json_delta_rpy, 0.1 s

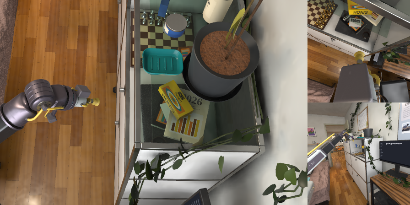R 728 333 720, 76 21 -62, 49 -81 32, 40. Camera 734 -143 1782, 14 41 -90, 99 -2 14

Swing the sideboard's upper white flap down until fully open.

{"arm": {"position": {"x": 0.0, "y": 0.0, "z": -9.7}}}
